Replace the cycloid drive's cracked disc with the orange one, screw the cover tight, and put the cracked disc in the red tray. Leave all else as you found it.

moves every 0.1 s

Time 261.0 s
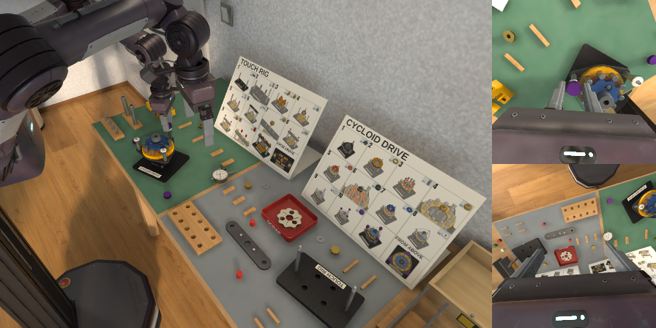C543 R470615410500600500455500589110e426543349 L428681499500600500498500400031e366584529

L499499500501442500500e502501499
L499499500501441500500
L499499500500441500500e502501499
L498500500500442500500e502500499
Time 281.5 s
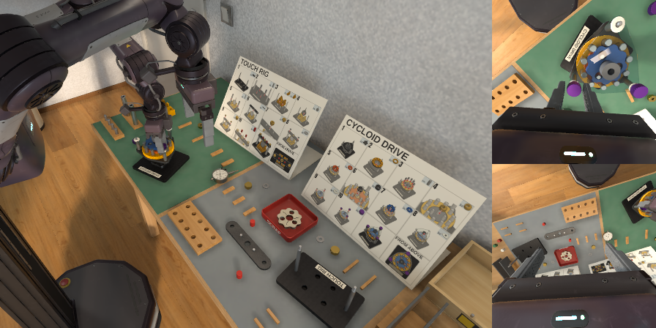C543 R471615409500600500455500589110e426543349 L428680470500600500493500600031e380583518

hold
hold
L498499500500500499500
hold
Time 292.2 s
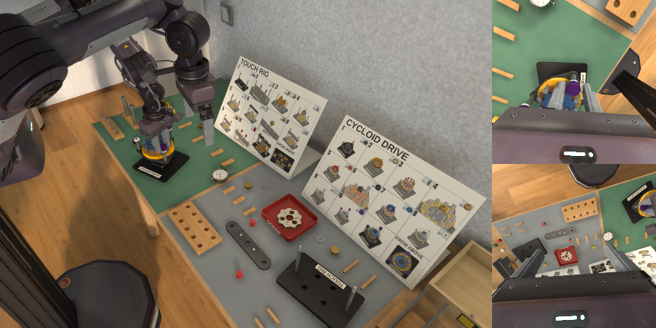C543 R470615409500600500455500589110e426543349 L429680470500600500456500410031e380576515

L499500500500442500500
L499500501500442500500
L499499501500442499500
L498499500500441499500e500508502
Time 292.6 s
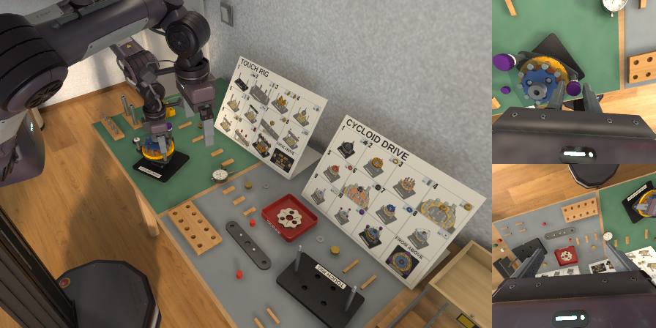C543 R471615409500600500455500589110e426543349 L429680470500600500542500409031e380583518

L498500500500441500500e501501499
L499499500500442500500e502501498
L499499500500442500500e501500499
L498500500500441500500e501499499
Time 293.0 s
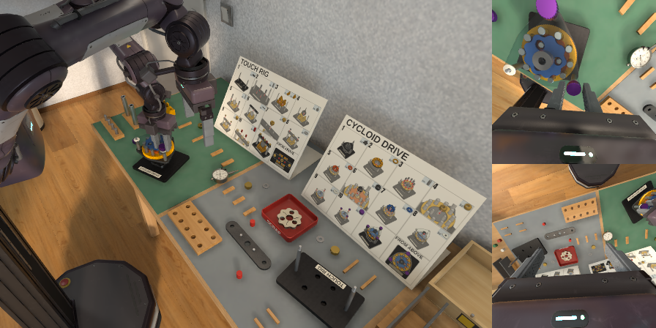C543 R470615409500600500455500589110e426543349 L429680470500600500597500476031e380583518

L498500500500441500500e501499499
L498499500500442500500e500502501
L498499500500441500500e501500499
L498499500500441500500
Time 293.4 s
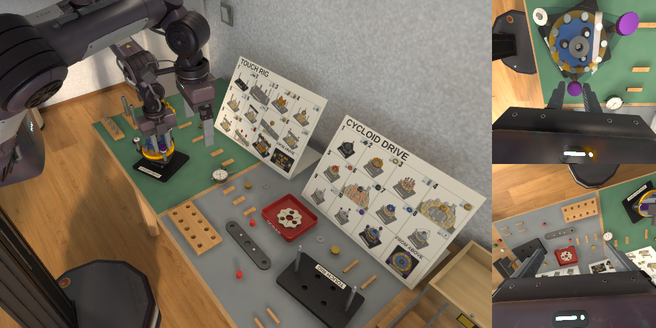C543 R470615409500600500455500589110e426543349 L428680470500600500579500561031e380583518

L499499500500442499500e500500500
L498500500500441500500e501500499
L498499500499441500500e501498498
L499500500499446500469
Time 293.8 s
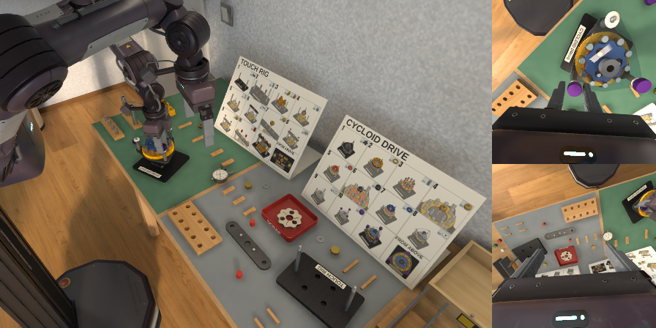C543 R471615409500600500455500589110e426543349 L428680470500600500513500599031e379583518

L499499500500466500500e501503500
hold
hold
hold
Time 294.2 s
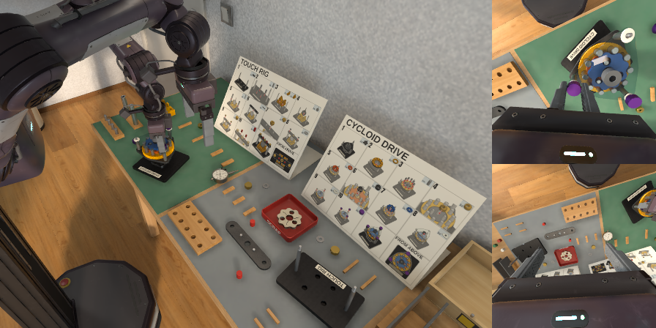C543 R471615410500600500455500589110e426543349 L429680470500600500483500599025e380583518

hold
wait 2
L498500499500525500500
L499500500500550500500
L499500500500558500500e502485493
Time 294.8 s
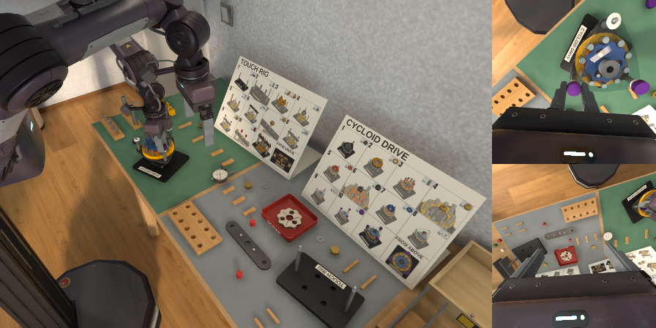C543 R470615410500600500455500589110e426543349 L429680470500600500520500598025e380582517

L499500500500558500500
L499500499500558500500
L499500499500559500500e502487492
L499500499500559500500
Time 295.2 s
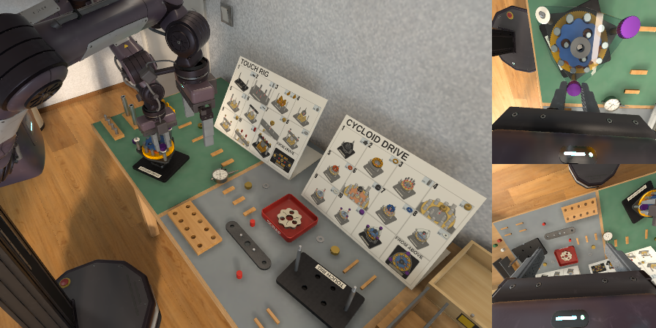C543 R470615410500600500455500589110e426543349 L429680470500600500589500546025e380575514

L499500499500559500500e503485489
L499500499500559500500
L499500499500558500500
L499500499500558500500
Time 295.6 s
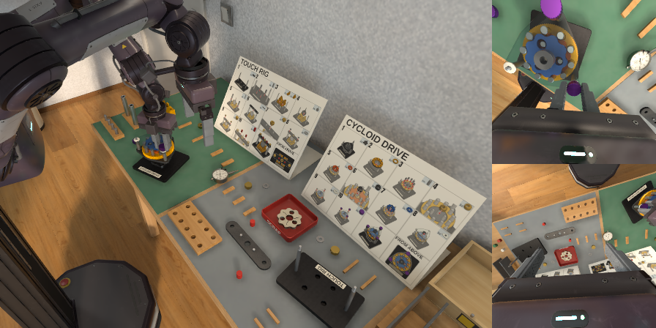C543 R470615410500600500455500589110e426543349 L429680470500600500595500470025e380568510

L499500499500559500500e502494493
L498500499500559500500e502502498
L498500499501559500500e502502499
L498500499501559500500e502501498
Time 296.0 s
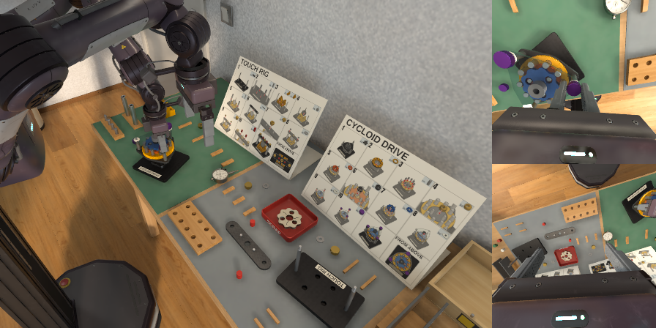C543 R471615410500600500455500589110e426543349 L429680470500600500525500403025e381567509

L498500499500558500500e502503500
L498500499500558500500e502501498
L498500499500559500500e502501498
L498500499500559500500e502501498
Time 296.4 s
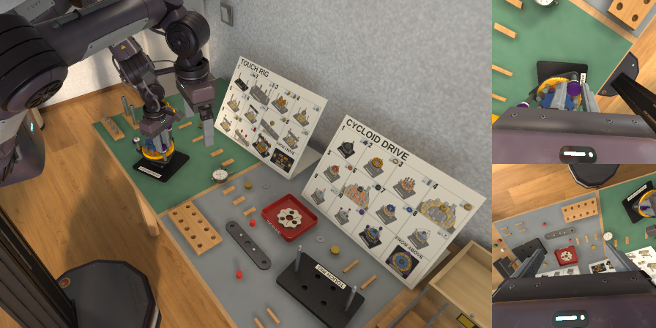C543 R470615409500600500455500589110e426543348 L429680470500600500440500420025e381566508

L498500499500559500500e502501498
L498500499500559500500e502503500
L498500499500558500500e502502499
L498500499500558499500e501501499
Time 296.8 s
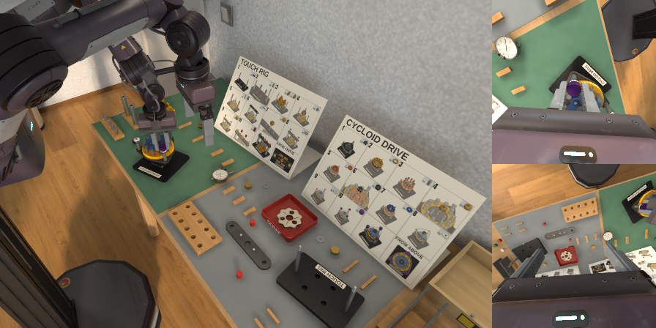C543 R471615410500600500455500589110e426543349 L429680470500600500400500496025e381566508

L498500499500555499515
L498500500500534500506
L498500499500512500500
hold
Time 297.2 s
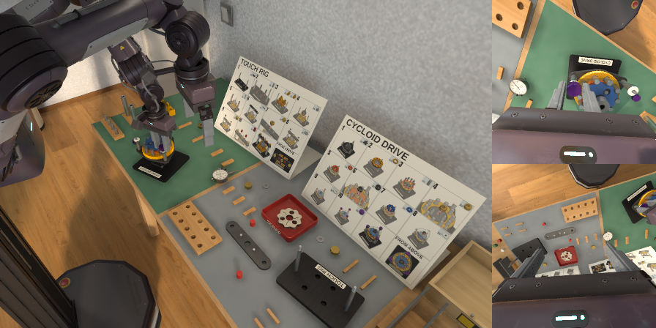C543 R470615409500600500455500589110e426543349 L428680469500600500412500548036e381564507

hold
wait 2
L499499501
hold
hold
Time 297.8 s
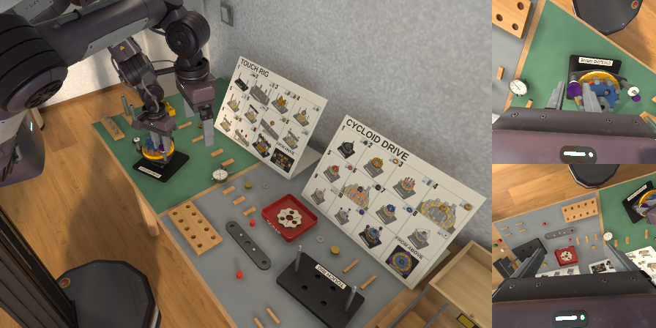C543 R470615409500600500455500589110e426543349 L429680470500600500412500547031e381564507

L499500500500475500500
L499500500500450500500
L499500500500442499500
L499499501500441499500
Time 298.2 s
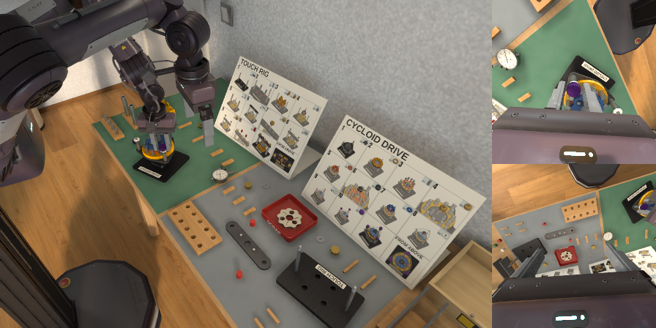C543 R471615409500600500455500589110e426543349 L429681469500600500401500490031e381569511

L499499501500442500500
L499499500500442500500
L499500500500441500500e500515507
L499500501500441500500
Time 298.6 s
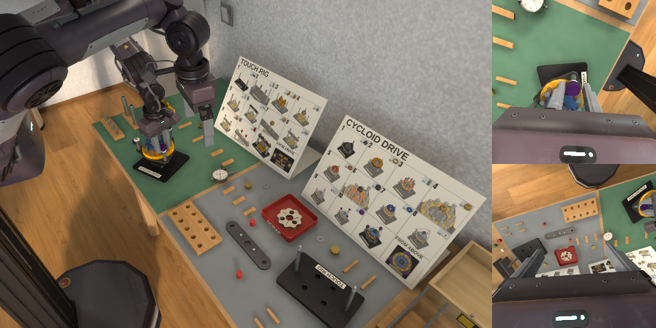C543 R470615409500600500455500589110e426543349 L429680470500600500446500416031e380577515

L499499501500442499500
L499499500500441499500
L499500500500442500500e501513503
L499500501500442500500e500505502
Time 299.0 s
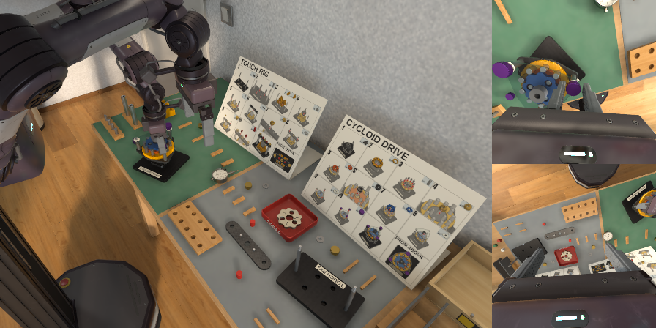C543 R470614410500600500455500589110e426543349 L429680470500600500532500405031e380583518

L498499500500442500500e500503501
L498499500500441500500e501501499
L498500500500441500500e501500499
L498499500500442500500e501501499
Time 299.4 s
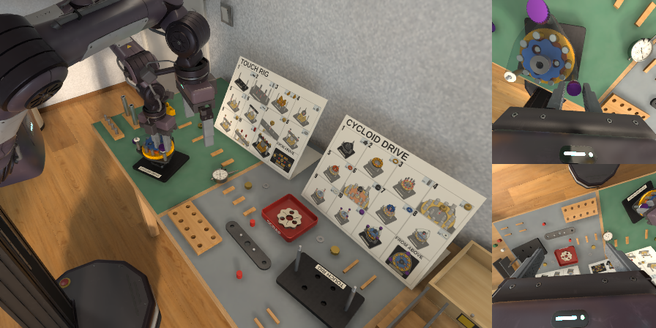C543 R470615409500600500455500589110e426543349 L429680470500600500594500466031e380583518

L498499500500442500500e501500499
L498500500500442500500e502501498
L499500500500441500500e501499499
L499499500500441499500e501501499
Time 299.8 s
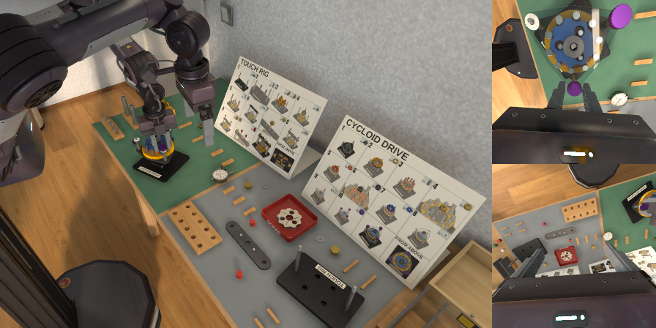C543 R470615409500600500455500589110e426543349 L429681470500600500586500552031e380583518

L498499500500441499500e500500500
L498500500499442500500e500504501
L499499500499442500500e501500499
L499499500500445500469
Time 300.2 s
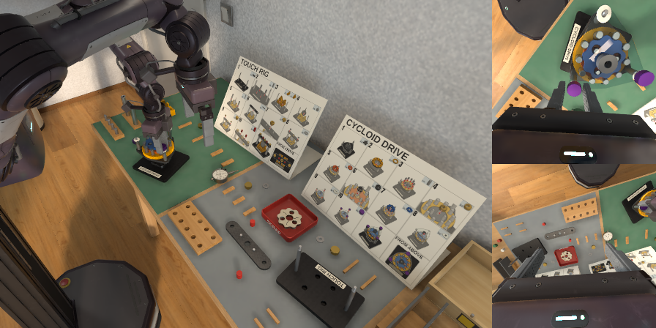C543 R470615409500600500455500589110e426543349 L429680470500600500514500599031e379583518

L498499499500466500500e501504500
L498500500500488500500
hold
hold
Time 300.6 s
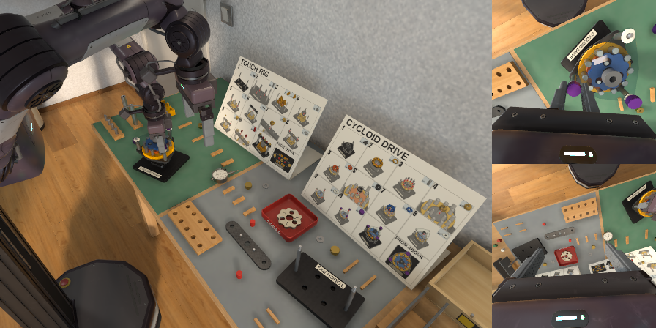C543 R470615409500600500455500589110e426543349 L428680470500600500483500598024e379584518

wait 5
L498500498
hold
hold
L498500498500525500500
L498500499500550500500e501489496
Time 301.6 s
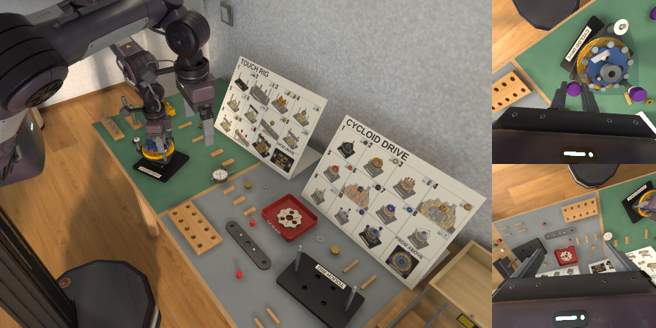C543 R470615410500600500455500589110e426543349 L428680470500600500508500600024e380583518

L498500499500559500500
L498500499500559500500e502486493
L499500498500559500500
L499500498500560500500e504485489
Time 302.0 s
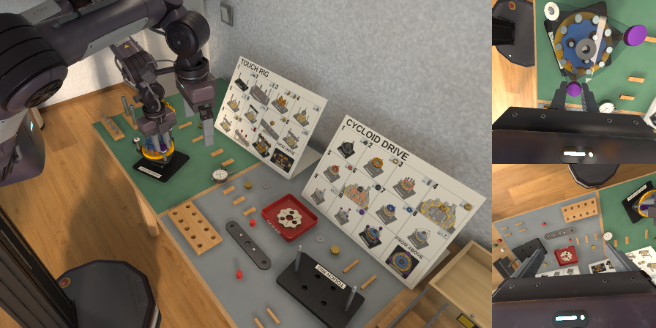C543 R470614410500600500455500589110e426543349 L429680470500600500583500556024e380577516

L499500498500560500500
L499500498500560500500
L498500498500560500500e503486488
L498500498500559500500
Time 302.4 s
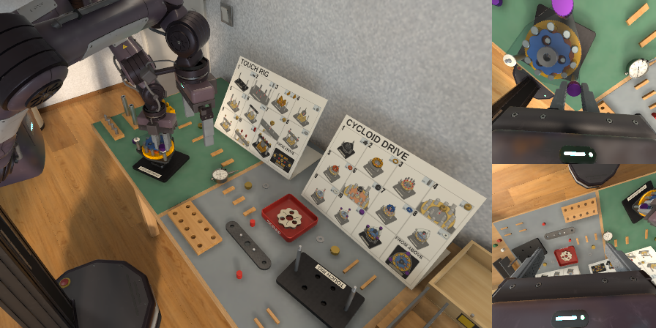C543 R470615410500600500455500589110e426543349 L429680470500600500596500470024e380570511

L498500498501559500500
L498500498500560500500e503494492
L498500498500560500500e502501498
L498500498500560500500e502503499
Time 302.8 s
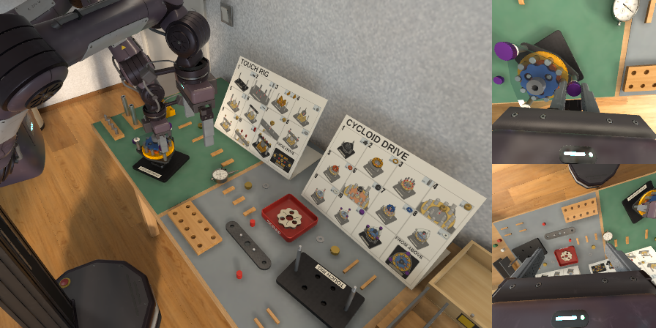C543 R471615410500600500455500589110e426543349 L429681470501600500537500407024e381567509

L498500498500560500500e502502499
L498500498500560500500e502502499
L497500498500559500500e502501498
L497500498500559500500e502502499
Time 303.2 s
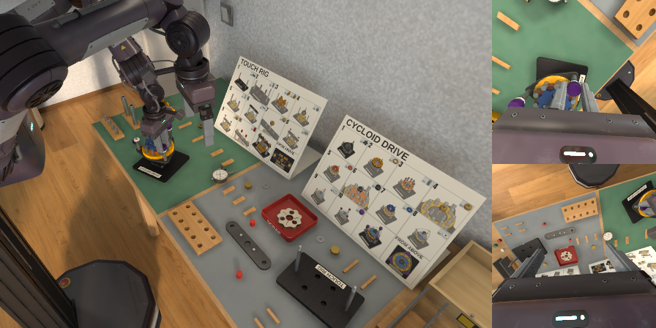C543 R471615410500600500455500589110e426543348 L429681470501600500451500413024e381567509

L497500498500560501500e502502499
L497500498500561501500e502501497
L497500498500561500500e502503499
L497500498500561500500e502501499
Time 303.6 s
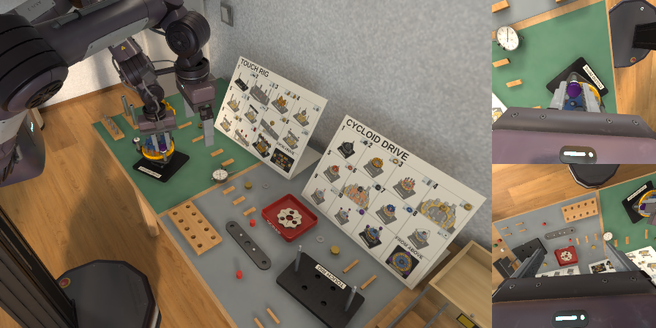C543 R471615409500600500455500589110e426543349 L429681469500600500401500484025e381567508

L497500499500561500500e502500498
L497500500500557500500
L498500501500536500500
L499500501500512500500
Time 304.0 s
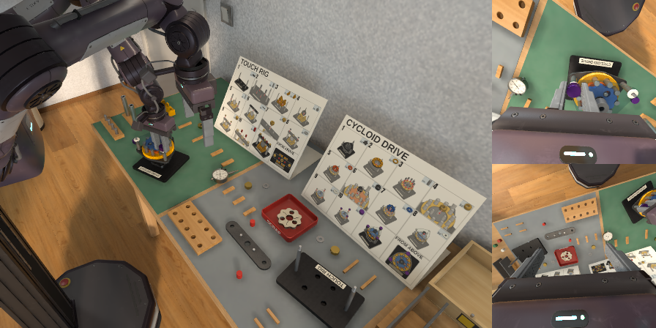C543 R470615409500600500455500589110e426543348 L428681469500600500411500546025e381565507

hold
hold
L499500500500502500515
L499500501500502500509
hold
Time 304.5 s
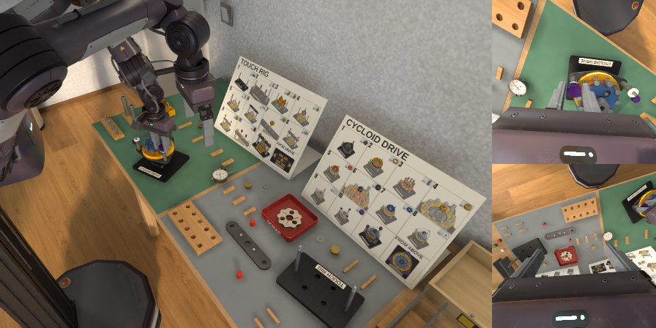C543 R470615409500600500455500589110e426543349 L428681469500600500412500547036e381565507

hold
hold
hold
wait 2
L498486500
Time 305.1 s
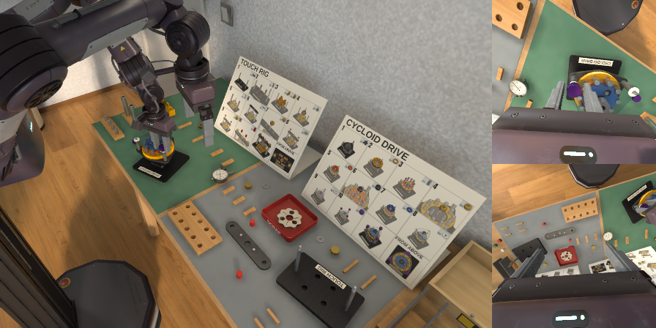C543 R470615409500600500455500589110e426543349 L428681469500600500412500548033e381565507

L497475502500497500510
L490478511500481499500
L481487519500464500500
L477493525500453500500
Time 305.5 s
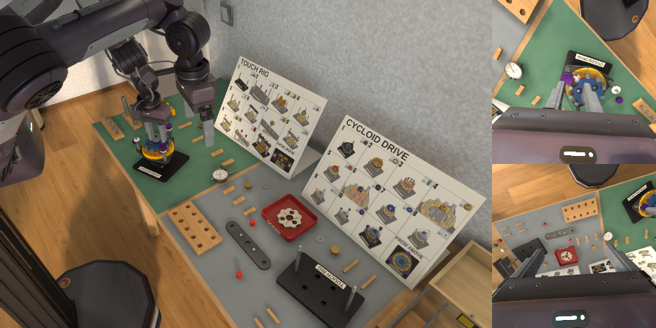C543 R471615409500600500455500589110e426543348 L424672474500600500402500521033e374561513

L477498527500449500500
L476500527500447500500
L476500526500447500500
L476499525500447500500e472509522
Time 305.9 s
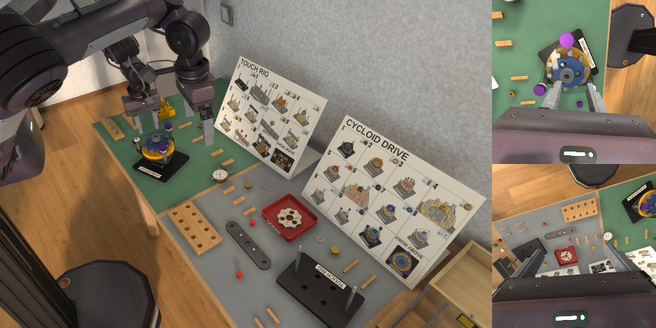C543 R471615410500600500455500589110e426543349 L415672486500600500417500445043e362566526

L476500525500447500500e471508520
L476500526500448500500e470510519
L476500526500447500500e470512517
L476502526500447500500e469512515
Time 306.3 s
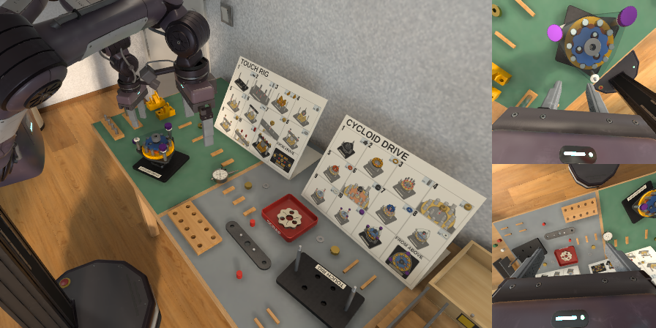C543 R470614410500600500455500589110e426543349 L404672497501600500483500401043e348570534

L477504525500447500500e470513513
L478509524500447500500e473516511
L479515523500450501500e477517509
L481524520500465501500e480523509
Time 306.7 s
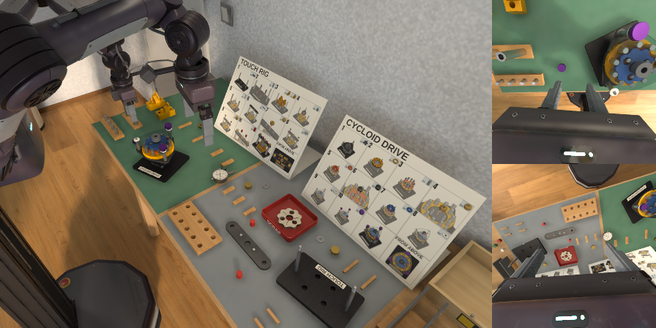C543 R470614410500600500455500589110e426543349 L395676508500600500559499419043e334577540

L483532517500481500500e483530508
L488541512501492500500e494532506
L493546507e502530504
L497541502e506525502
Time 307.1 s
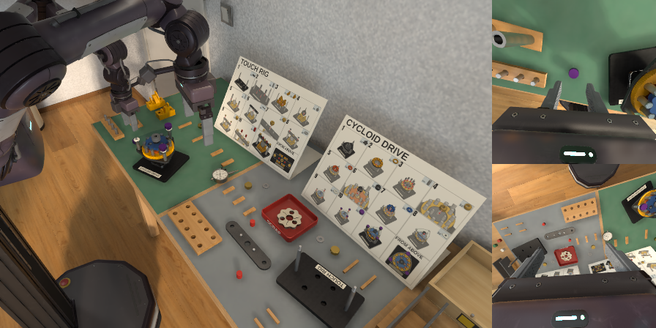C543 R470614410500600500455500589110e426543349 L389694514500600500572500431043e330591542

L500531500e507521501
L500516499e504513500
L499504498e502505500
Le501501501
